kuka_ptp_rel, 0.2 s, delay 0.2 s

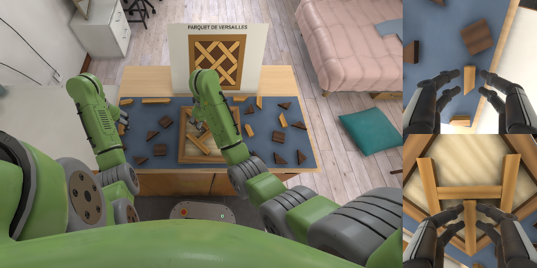R joints -30 15 18 81 120 148 9, 477 35 60, 0 0 -100, -78 63 0, 19, tips 18 -17 146, 18 18 147, -18 18 146, -18 -17 146. L joints 29 -8 43 77 122 145 19, 428 393 53, 0 0 -100, -27 96 0, 35, tips 18 26 147, 18 -25 147, -18 -25 147, -18 25 147. Torso joints 747. Base. Head 5 64. Camera 94 7 752, 43 4 -90, 9 -100 0

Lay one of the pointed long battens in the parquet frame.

R: PTP_REL {A1 -0.01, A2 0.13, A3 -0.79, A4 0.04, A5 1.07, A6 -1.35, A7 1.08}
R: GRIP(4.6)
L: GRIP(34.6)
